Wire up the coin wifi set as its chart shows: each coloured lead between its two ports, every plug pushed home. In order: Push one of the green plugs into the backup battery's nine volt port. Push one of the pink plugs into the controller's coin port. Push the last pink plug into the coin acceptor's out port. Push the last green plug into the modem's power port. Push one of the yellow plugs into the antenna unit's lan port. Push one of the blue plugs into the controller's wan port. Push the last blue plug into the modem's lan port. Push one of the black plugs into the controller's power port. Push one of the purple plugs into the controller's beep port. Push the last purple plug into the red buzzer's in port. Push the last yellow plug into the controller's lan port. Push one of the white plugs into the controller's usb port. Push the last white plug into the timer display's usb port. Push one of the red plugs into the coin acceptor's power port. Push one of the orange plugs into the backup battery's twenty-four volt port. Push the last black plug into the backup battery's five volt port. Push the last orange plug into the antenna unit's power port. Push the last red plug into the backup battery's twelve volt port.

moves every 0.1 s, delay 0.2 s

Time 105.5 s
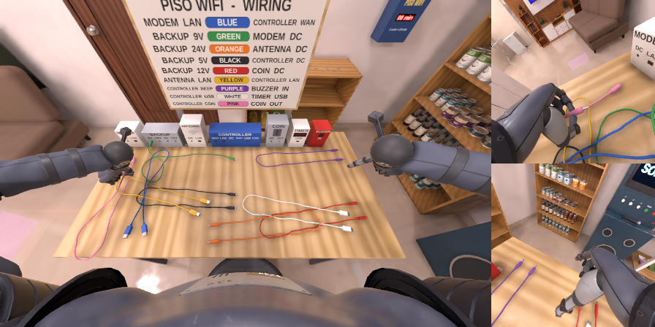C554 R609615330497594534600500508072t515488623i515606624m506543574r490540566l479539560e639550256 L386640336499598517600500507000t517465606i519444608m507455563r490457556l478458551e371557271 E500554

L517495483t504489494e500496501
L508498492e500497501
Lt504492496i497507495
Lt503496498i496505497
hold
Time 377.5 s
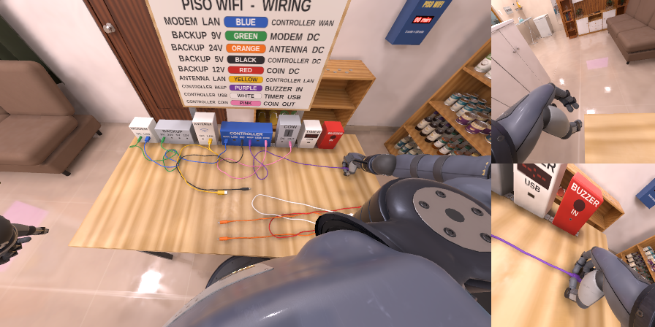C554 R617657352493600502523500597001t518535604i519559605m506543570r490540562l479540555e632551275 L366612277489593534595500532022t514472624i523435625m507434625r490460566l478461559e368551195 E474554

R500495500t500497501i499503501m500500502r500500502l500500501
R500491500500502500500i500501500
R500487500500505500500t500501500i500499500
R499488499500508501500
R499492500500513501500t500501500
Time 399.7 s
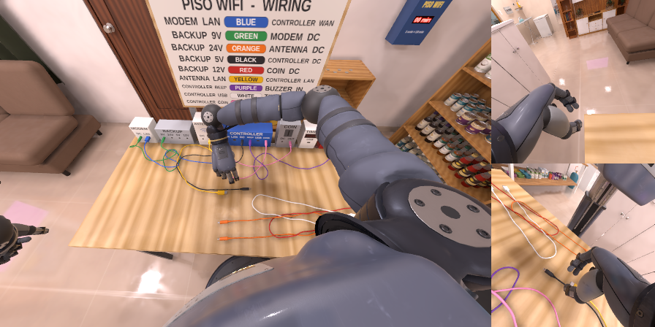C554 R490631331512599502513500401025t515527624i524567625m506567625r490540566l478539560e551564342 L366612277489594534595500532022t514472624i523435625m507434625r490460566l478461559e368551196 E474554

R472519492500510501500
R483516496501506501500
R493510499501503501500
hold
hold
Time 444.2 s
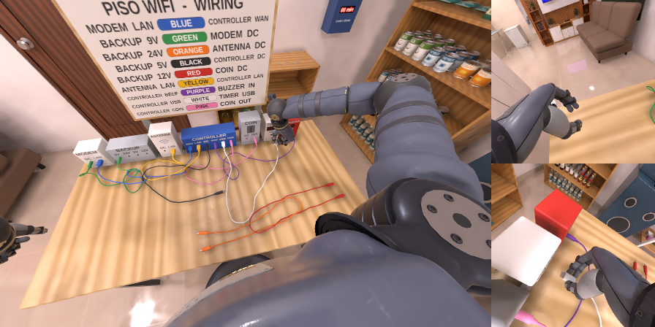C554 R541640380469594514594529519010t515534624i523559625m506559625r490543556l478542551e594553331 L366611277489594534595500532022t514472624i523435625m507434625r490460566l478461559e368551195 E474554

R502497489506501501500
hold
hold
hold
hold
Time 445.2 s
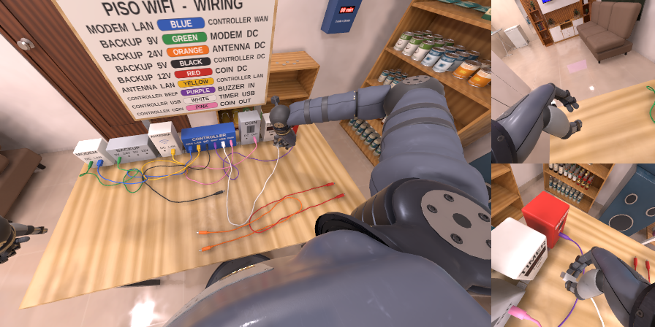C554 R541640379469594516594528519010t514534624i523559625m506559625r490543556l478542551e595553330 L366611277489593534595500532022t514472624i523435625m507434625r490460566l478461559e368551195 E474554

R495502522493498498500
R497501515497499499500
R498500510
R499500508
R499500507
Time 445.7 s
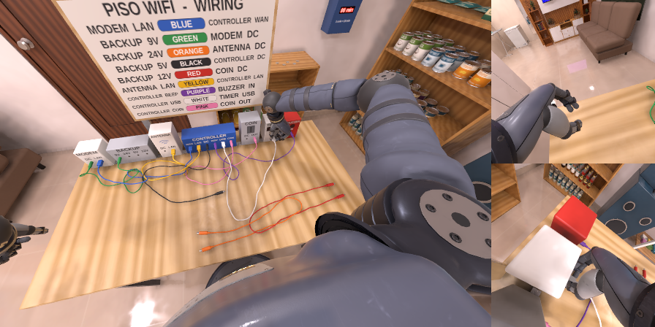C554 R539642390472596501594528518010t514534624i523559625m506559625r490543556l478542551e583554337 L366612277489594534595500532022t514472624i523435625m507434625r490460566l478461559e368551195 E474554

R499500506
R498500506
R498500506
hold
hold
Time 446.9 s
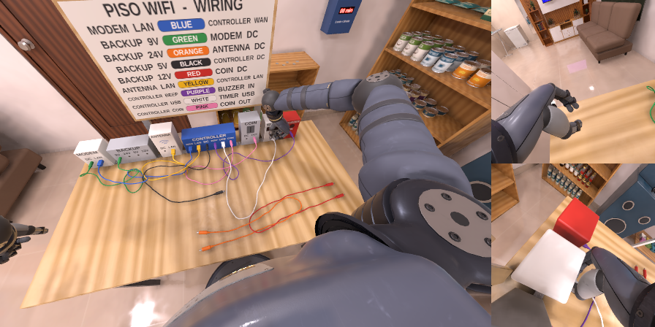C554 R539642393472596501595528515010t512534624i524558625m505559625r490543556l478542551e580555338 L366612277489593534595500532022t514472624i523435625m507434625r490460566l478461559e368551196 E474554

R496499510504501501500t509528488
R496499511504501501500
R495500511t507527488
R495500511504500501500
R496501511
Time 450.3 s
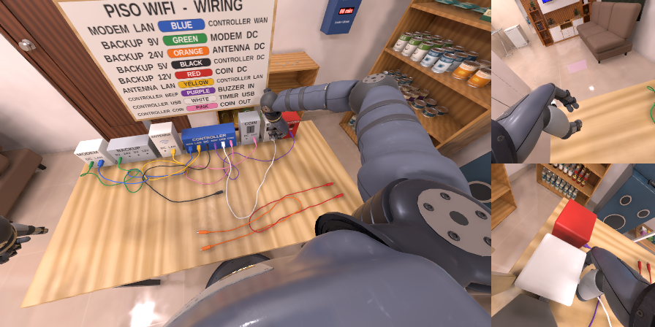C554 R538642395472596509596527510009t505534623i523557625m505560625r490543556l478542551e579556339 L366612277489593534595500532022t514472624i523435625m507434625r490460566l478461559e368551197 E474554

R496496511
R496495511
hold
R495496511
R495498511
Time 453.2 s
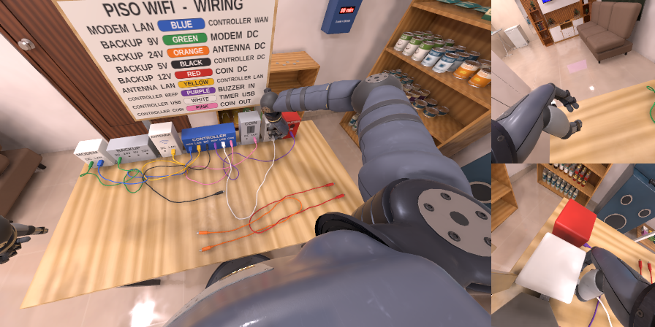C554 R538642394472595510596527511013t506533623i523560626m505562625r490543556l478542551e580555338 L366612277489593534595500532022t514472624i523435625m507434625r490460566l478461559e368551195 E474554

R497501499502496488500m500501500 L500500501
R498501498502496487500i500502500
R498500498503496487500 L500500501
R498500497503496489500
R499500498501498493500i500500499
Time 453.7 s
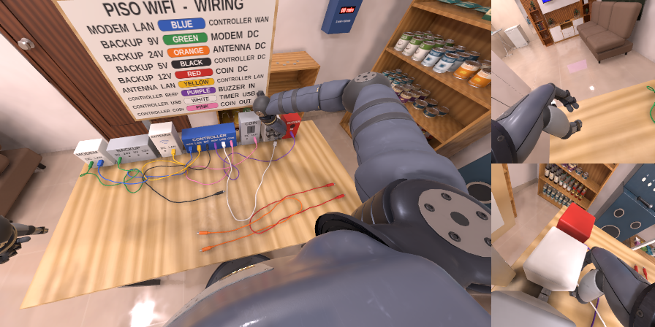C554 R537642393489599511598510517020t505530623i523564626m505565625r490543556l478542551e572555340 L366612277489594534595500532022t514472624i523435625m507434625r490460566l478461559e368551195 E474554

R499500499t503499501i500501500r500499502l500499501 L500500499
Rt506499501i501501500r500497504l500499503
Rt507499501m501500500r500498506l501497504
Rt507503501i501496500m501496500r500499508l501498507
Rt504504501i500495500m501495500
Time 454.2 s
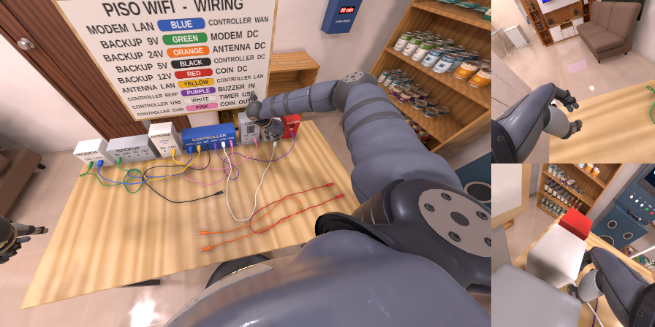C554 R537643393497599512598501519021t508529623i523565625m505565625r490541558l478541552e570556341 L366612277489593534595500532022t514472624i523435625m507434625r490460566l478461559e368551195 E474554

Rt502504500i500495500m500495500
Rt501505500i500494500m500495500
Rt500505500i500494500m500495500
Rt500504500i500494500m500495500
Rt500504500i500494500m500495500
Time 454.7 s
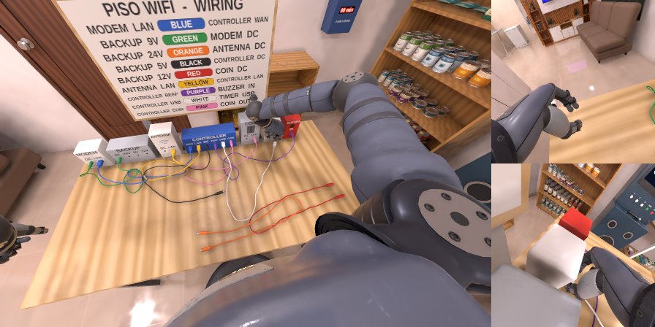C554 R537643393497599512598501519009t515534624i524558626m506558625r490540566l479539559e570556341 L366612277489593534595500532022t514472624i523435625m507434625r490460566l478461559e368551195 E474554

Rt500505500i500495500m500495500
hold
Rt500505500
Rt501508497i498496498m499496498r500500499
Rt501514494i498493497m499493496r500500497l500501498
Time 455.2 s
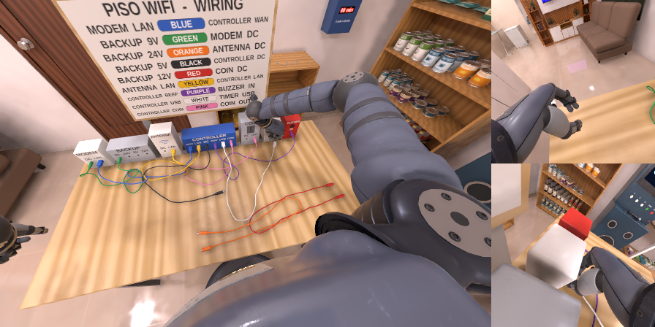C554 R537643393497599512598501519000t515540625i524551626m507551626r490540566l479539559e570556341 L366612277489593534595500532022t514472624i523435625m507434625r490460566l478460559e368551195 E474554

Rt502516493i498492496m499492495l501500497
Rt501510496i499495498m500495497r500500497l501501497
Rt500502500i499499500m500499500r500500497l501501497
Rr500500497l500500498
Rt500502499i499498499r500500497l500500498
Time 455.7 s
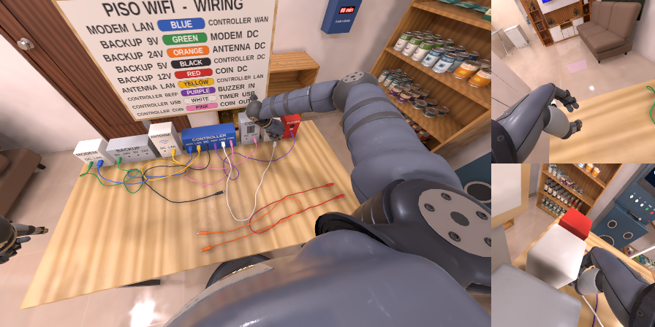C554 R537643393497599512598501519000t515543623i524549625m506550624r490540563l479539557e570556341 L366612277489593534595500532022t514472624i523435625m507434625r490460566l478461559e368551195 E474554

Rr500501498l499501499
R501500497r499501500l500501500
R502500494m500498499
R502500491r500500501
R502500489
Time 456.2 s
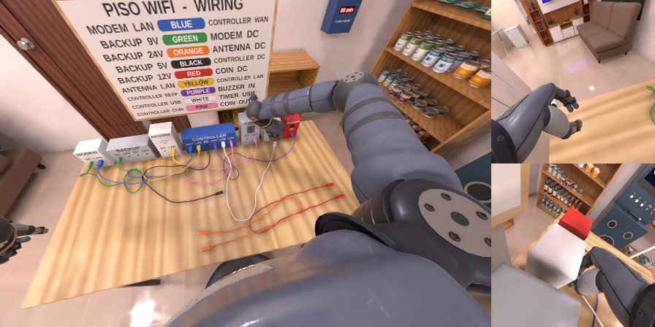C554 R537643392497599512598501519000t515542624i524550625m506550625r490541559l478540554e570555341 L366612277489593534595500532022t514472624i523435625m507434625r490460566l478461559e368551195 E474554

R503500488
R503500488
R504497486503500501500e509492498
R505494483505500501500e515492496
R506493480507500502500e520495494
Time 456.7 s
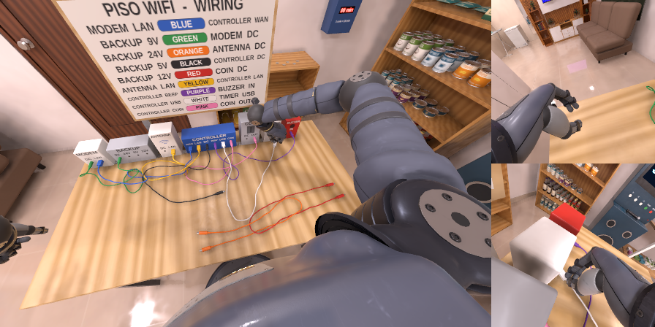C554 R538643386497599513598501519000t515542624i524550625m506550625r490541560l479541554e575554339 L366612277489593534595500532022t514472624i523435625m507434625r490460566l478461559e368551195 E474554

R507494478508500502500e519496494
R507495481508500502500
R505497485506500501500
R503498491
R501499497501500500500
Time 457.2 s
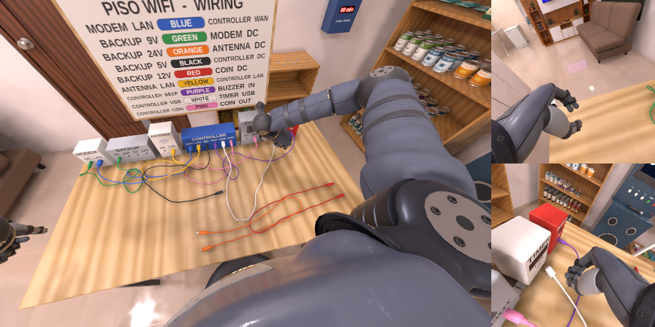C554 R541639376493596526598501519000t515542624i524550625m506550625r490541560l479541554e583551337 L366611277489593534595500532022t514472624i523435625m507434625r490460566l478461559e368551195 E474554

R500500500
hold
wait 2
R501500498499500502500t500499501i500502501m500503501l500500501
R502500495497500504500t500481503i503519503m501516502r500500502l501499502
R504500492495500507500t500461502i502539502m501541502r500501503l500499504
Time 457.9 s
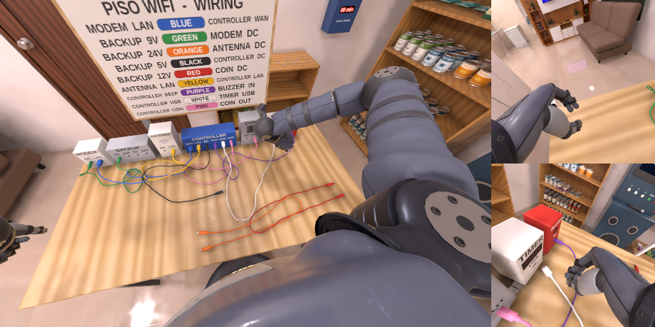C554 R542638375493596528598501520000t515542624i524550625m506550625r490541560l479541554e584551336 L366611277489593534595500532022t514472624i523435625m507434625r490460566l478461559e368551195 E474554

R504500489493499509500t500458499i501538500m500542499r500500503l500499504
R505500488492499511500i498524498
R505500487491499511500t500487498i498514497m499512497r500500502
R506500487491499511500r500500502
R506500486491498512500m500502500r500499501
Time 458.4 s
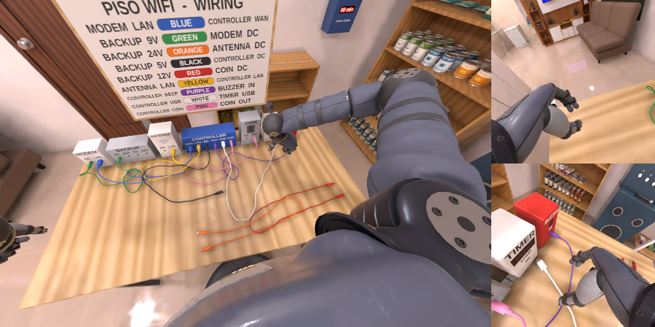C554 R543639369478596517596518519081t515498625i525592627m507596626r490541564l478539559e595550330 L366611277489593534595500532022t514472624i523435625m507434625r490460566l478461559e368551195 E474554

R506501487491498512500r500499501
R505501488492498510500
R503501491494498508500
R502501494496499505500
hold
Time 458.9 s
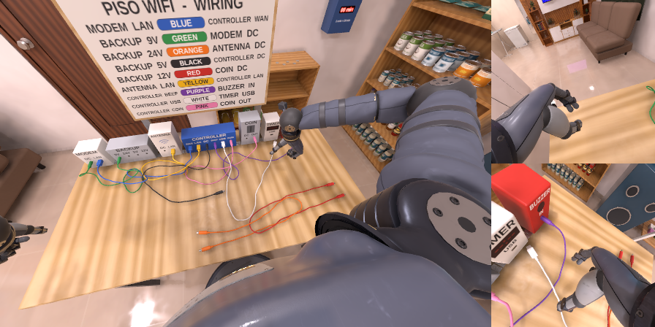C554 R545639363460592503591538518089t515495624i524599625m506599625r490540566l479539559e604551323 L366611277489593534595500532022t514472624i523435625m507434625r490460566l478461559e368551195 E474554

R501500499
hold
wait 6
R499499500
R498497499500500499500
R496493499501500497500
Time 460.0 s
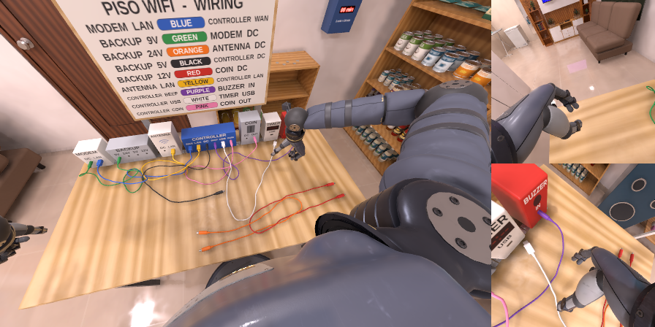C554 R545639361456590500589543517089t515495624i524599625m506599625r490540566l479539559e607551321 L366611277489593534595500532022t514472624i523435625m507434625r490460566l478461559e368551195 E474554

R493488498501499495500
R491484498501499493500
R490481498502500491500
R488480498502500491500e480490514
R488480497502500491500
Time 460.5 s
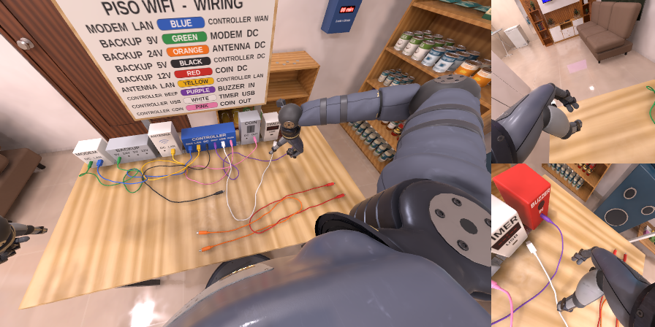C554 R542632360466594501592533519089t515495624i524599625m506599625r490540566l479539559e602549325 L366611277489593534595500532022t514472624i523435625m507434625r490460566l478461559e368551195 E474554

R490482498502500491500
R492486498501500493500
R495491499501500496500
R498496500
hold
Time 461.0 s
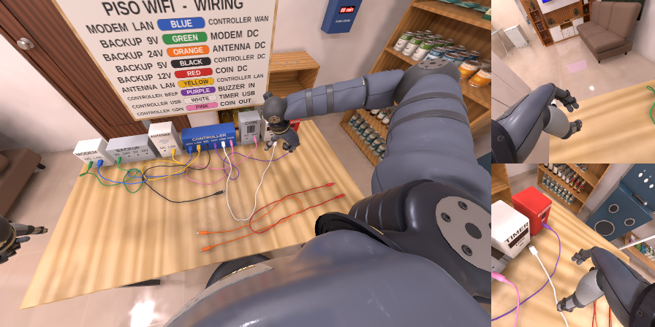C554 R538624359479598504596520519089t515495624i524599625m506599625r490540566l479539559e595545331 L366611277489594534595500532022t514472624i523435625m507434625r490460566l478461559e369551195 E474554

hold
R500502502500501499500t500508500i500491500m500492500
R501504506500502498500t500512500i500487500m500488500
R502507511501502497500t500511500i500488500m500488500
R503510515502503497500t500510500i500488500m500488500
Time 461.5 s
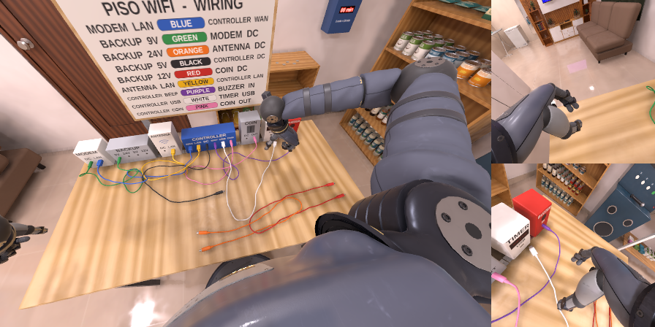C554 R538625360480598505597518518074t515502625i524590625m506591625r490540566l479539559e593545331 L366611277489593534595500532022t514472624i523435625m507434625r490460566l478461559e368551195 E474554

R503512518502504496500t500511500i500488500m500488500
R503513520502504495500t500510500i500488500m500488500
R503513520502504495500t500509500i500489500m500488500
R503513519502504496500t500509500i500495500m500495500
R503513519502504496500t500501500i500499500m500499500
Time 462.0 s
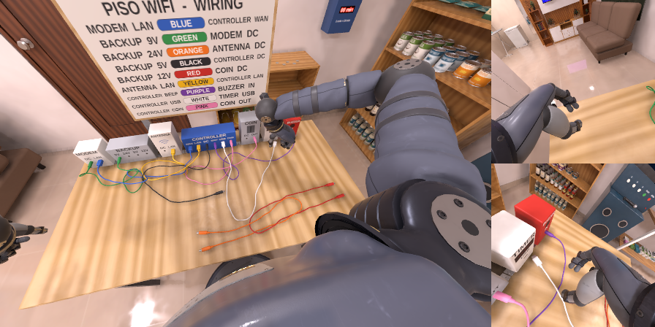C554 R540631370489599509599510512040t515518625i524572625m506573625r490540566l479539559e586547335 L366611277489593534595500532022t514472624i523435625m507434625r490460566l478460559e368551195 E474554

R503512519503504495500t501507498i499495499m500495498r500500499
R502512519503504495500t500503500i500498500m500498500r499500500
R502511517502503496500t500507499i500497500m500497500
R502508513501503497500t501514497i499495499m500495499r500500497l500500498
R502505509501502498500t500500501i500501500m500501500r500500501l501500500
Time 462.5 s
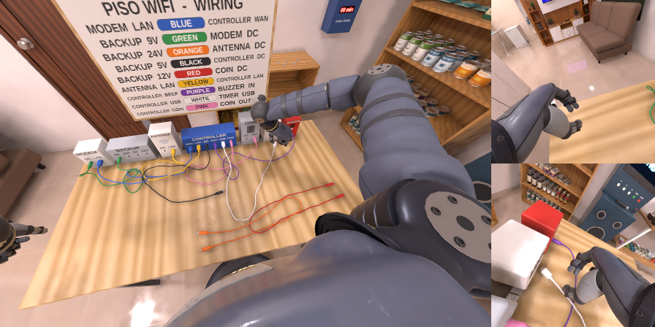C554 R541637379497599513600503506028t515525624i524567625m506568625r490540566l478539559e579550338 L366611277489593534595500532022t514472624i523435625m507434625r490460566l478461559e368551195 E474554

Rt500496501r500500501
Rm500503501
Rl500500501
R500500500
hold
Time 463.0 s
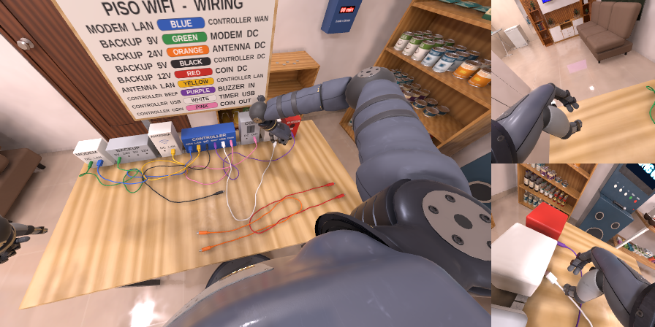C554 R542639382499599514600500504027t515526624i524568625m506568625r490540566l479539560e576552339 L366611277489593534595500532022t514472624i523435625m507434625r490460566l478461559e368551195 E474554

hold
R500505505499500500500
R499510510
R498515515498499499500
R499516517498499499500
R499516513
R499514508499500500500
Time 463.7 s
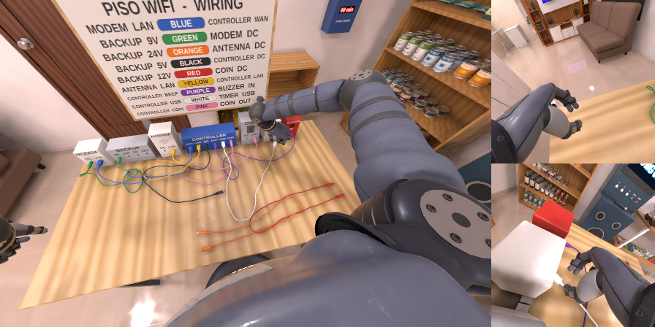C554 R542643386500599512600500504027t515526624i524568625m506568625r490540566l479539560e572555340 L366611277489593534595500532022t514472624i523435625m507434625r490460566l478461559e368551195 E474554

R500512503
R500510501
R500509500
R500507500
hold
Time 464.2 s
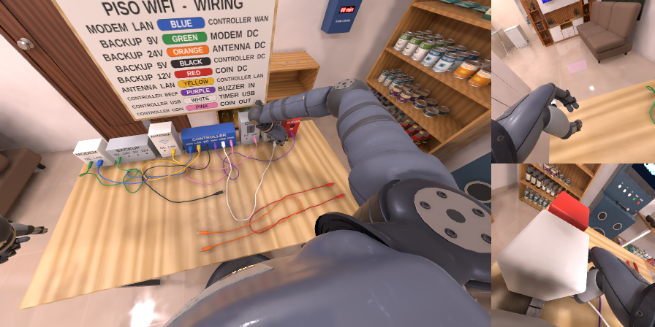C554 R542650390500600509600499505027t515526624i524568625m506568625r490540566l479539560e567560341 L366611277489593534595500532022t514472624i523435625m507434625r490460566l478460559e368551195 E474554

R500502499
Rm500501501
hold
Rt500504500i500497500m500497501
R500502499500500501500i500496500m500496500
Rt500504500i500496500m500496500
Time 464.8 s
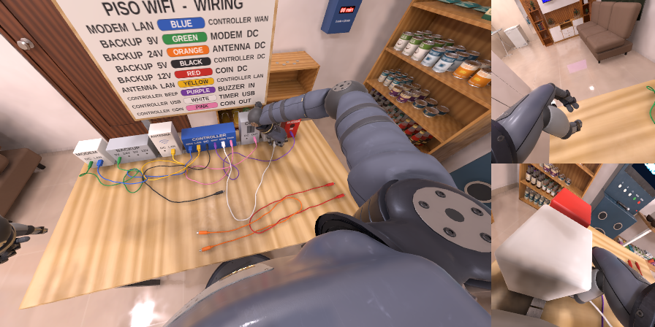C554 R542651390501600510600499504026t515527624i524568625m506568625r490540566l479539560e567561341 L366611277489593534595500532022t514472624i523435625m507434625r490460566l478461559e368551196 E474554

Rt500504500i500496500m500495500
Ri500496500
Rt500504500i500495500m500496501
Rt500499500i500501500m500496501
Ri500501500m500496501
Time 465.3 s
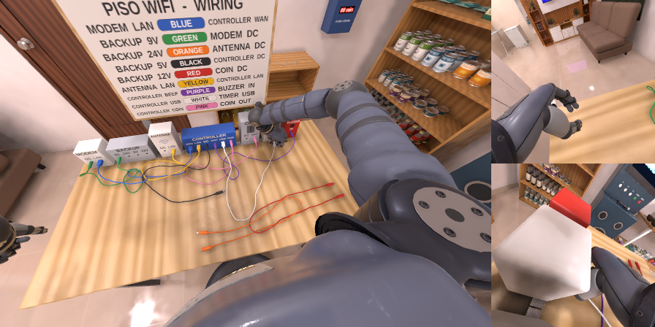C554 R542651390500600510600499504016t515531625i524562626m507562625r490540566l479539560e567561341 L366611277489593534595500532022t514472624i523435625m507434625r490460566l478461559e368551196 E474554

Rm500495500
R499503500m500495500
Rm500495500
Rt500505499i499497499m499499500
Rt500512497i499494498m499498498r500500498l500500498
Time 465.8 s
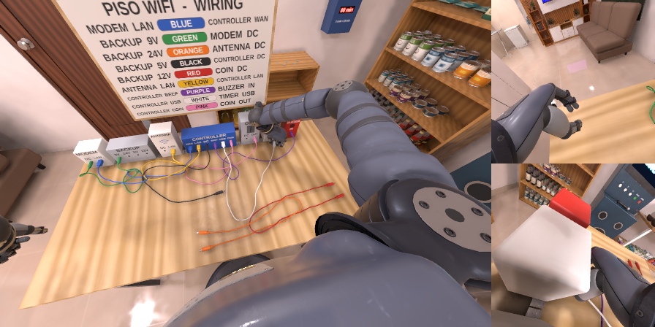C554 R542651390500600510600499504016t515529625i524564626m507557625r490540566l479539560e567560341 L366611277489593534595500532022t514472624i523435625m507434625r490460566l478461559e368551196 E474554

Rt501516495i499492498m499495497r500500497l501500497
hold
Rr500500497l501501497
Rm500493498r500500497
Rl500500498
